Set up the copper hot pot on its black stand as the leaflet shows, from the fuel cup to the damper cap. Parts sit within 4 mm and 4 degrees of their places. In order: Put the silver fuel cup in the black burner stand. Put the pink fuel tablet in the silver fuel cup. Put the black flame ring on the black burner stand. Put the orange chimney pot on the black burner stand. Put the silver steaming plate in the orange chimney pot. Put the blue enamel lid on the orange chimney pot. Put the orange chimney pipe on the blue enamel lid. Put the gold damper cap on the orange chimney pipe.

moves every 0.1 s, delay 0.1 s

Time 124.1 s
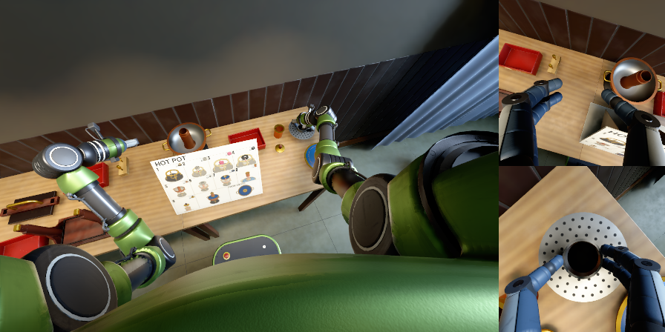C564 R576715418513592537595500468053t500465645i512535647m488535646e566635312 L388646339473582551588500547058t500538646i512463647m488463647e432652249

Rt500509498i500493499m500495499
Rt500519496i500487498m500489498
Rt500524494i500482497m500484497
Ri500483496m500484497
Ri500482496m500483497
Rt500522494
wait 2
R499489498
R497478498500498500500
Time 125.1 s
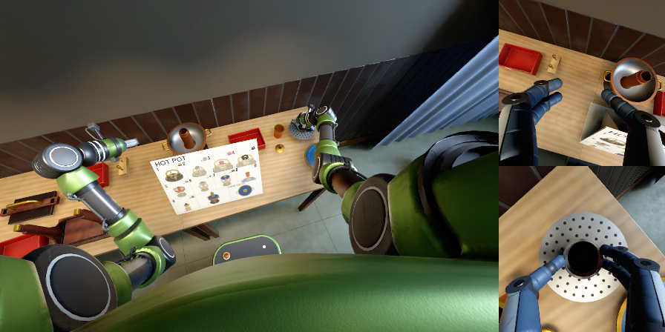C564 R576715418513592537595500468050t500467645i512534646m488534646e566635312 L388646339473582551588500547058t500538646i512463647m488463647e432652249

R491463498501495500500
R482455497501492500500
R469452495500490500500
R457455493500489500500
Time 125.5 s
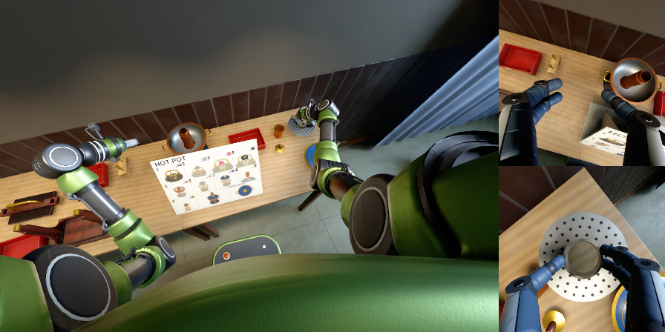C564 R573705417511592538596500473050t500467645i512534646m488534646e565638308 L388645339473582551588500547058t500538646i512463647m488463647e431652249

R447462493500488500500
R441469492500488501500
R438474492500488501500
R437478491500488500500
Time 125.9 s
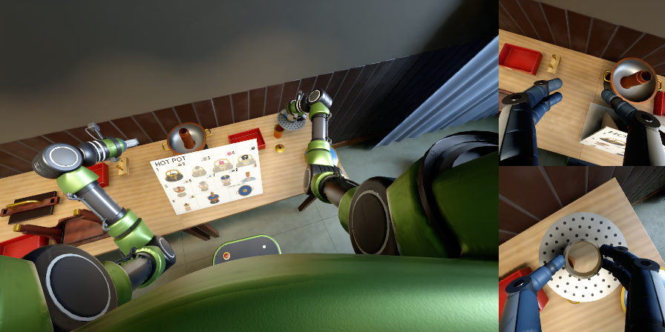C564 R557691415506592539599500486050t500467645i512534646m488534646e560640305 L388646339473582551588500547058t500538646i512463647m488463647e432652249

R437479490500488500500
R437478489500488500500
R438477488500488500500
R438476488500488500500
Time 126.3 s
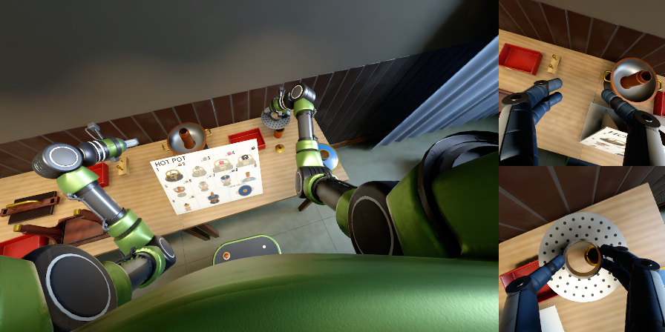C564 R532683412500592539600500502050t500467645i512534646m488534646e553641304 L388646339473582551588500547058t500538646i512463647m488463647e432652249

R439476487500488501500
R439474486500488501500
R440474485500488501500
R441473485500488500500
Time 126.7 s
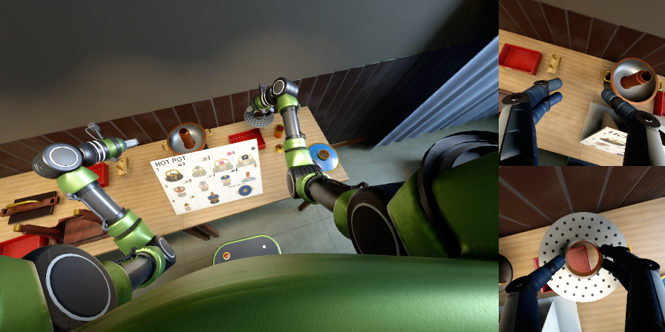C564 R511675408494592539599500516050t500467645i512534646m488534646e546641305 L388646339473582551588500547058t500538646i512463647m488463647e432652249

R441474484500488500500
R440474484500488500500
R439476483500488501500
R439478482500488501500
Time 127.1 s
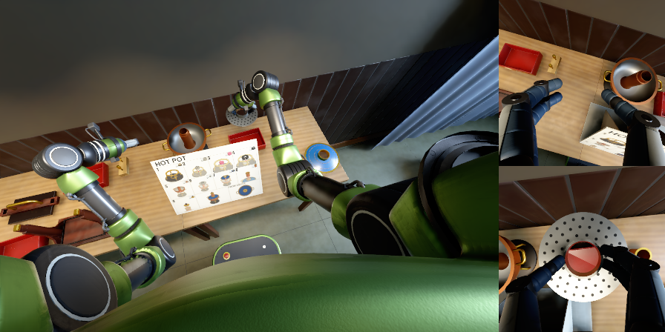C564 R493667403490592538596499528050t500467645i512534646m488534646e539639307 L388646339473582551588500547058t500538646i512463647m488463647e432652249

R439481481500488501500
R439484480500488500500
R438486480500488500500
R438488479500488500500
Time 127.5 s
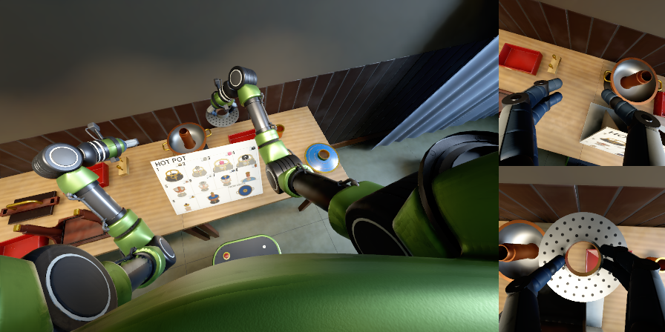C564 R469660397483592536590500543050t500467645i512534646m488534646e530635309 L388646339473582551588500547058t500538646i512463647m488463647e432652249

R438491478500488501500
R439494478500489501500
R441497478500489501500
R445499480500490500500
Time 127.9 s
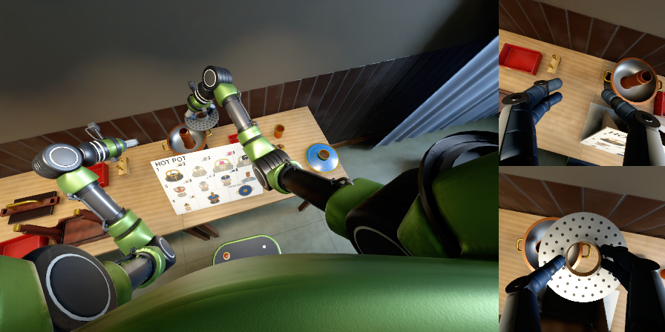C564 R449658390479592533584500554050t500467645i512534646m488534646e520630310 L389646339473582551588500547058t500538646i512463647m488463647e432652249

R451503482500490500500
R459507485500492500500
R469512488500494501500
R479515491500496501500
